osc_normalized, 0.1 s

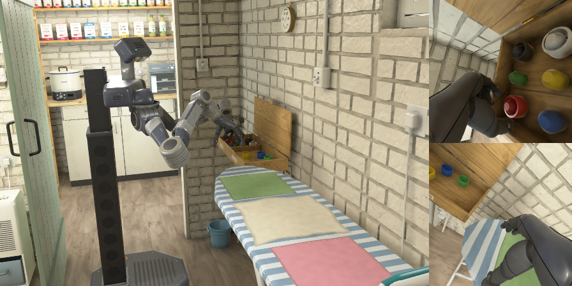R 423 -265 177, 0 0 -100, 100 0 0, 96, tips 15 -12 123, 21 106 124, 4 106 125, -13 107 122, -28 104 102. L 574 292 55, -24 24 -94, -71 -70 0, 32, tips 15 -14 125, 15 -79 125, 6 -44 74, -10 -40 66, -21 -39 60. Base. Camera -20 -1925 651, 22 94 -26, 97 -23 -3

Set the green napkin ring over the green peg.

[0.000, 0.000, 0.000, 0.000, 0.000, 0.000, -1.00, 0.000, 0.000, 0.000, 0.000, 0.000, 0.000, 0.000, 0.000, 0.000, 0.000, 0.000, 0.000, 0.000, 0.000, 0.000, -0.003, -0.012, 0.050, 0.000, 0.000, 0.000, 0.33, 0.000, 0.000, 0.000, 0.000, 0.000, 0.000, 0.000, 0.000, 0.000, 0.000, 0.000, 0.000, 0.000, 0.000, 0.000, 0.000, 0.000, 0.000]
